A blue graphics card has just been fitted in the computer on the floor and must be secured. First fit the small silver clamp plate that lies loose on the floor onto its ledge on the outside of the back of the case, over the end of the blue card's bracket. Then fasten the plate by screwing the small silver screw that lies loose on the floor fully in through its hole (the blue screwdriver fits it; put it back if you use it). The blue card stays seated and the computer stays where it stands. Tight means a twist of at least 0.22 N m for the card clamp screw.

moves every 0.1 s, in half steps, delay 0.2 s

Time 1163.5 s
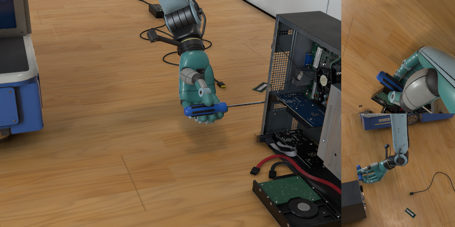C529 R523622481533505406493600503018t519538648i526574650m505573650r485572645l467570630e454500513

R500500500
hold
R500500500
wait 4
R503498502
R508498502
hold
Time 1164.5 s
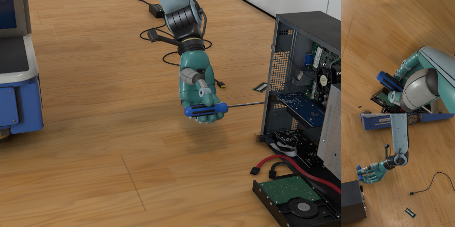C529 R524622481533506406492600503018t519538648i526574650m505573650r485572645l467570630e454500513

hold
hold
hold
R503506502501500494500
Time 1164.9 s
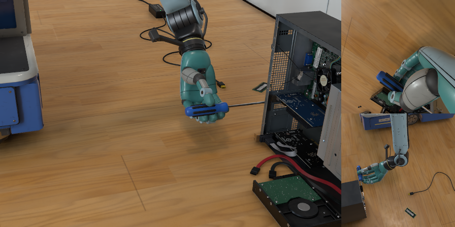C529 R524622481533506406492600503018t519538648i526575650m505573650r485572645l467570630e454500513

R503512502505498489500
R503512502515498491500
R503504502525498497500e515448488
R504494500533498504500
R503488499534498509500
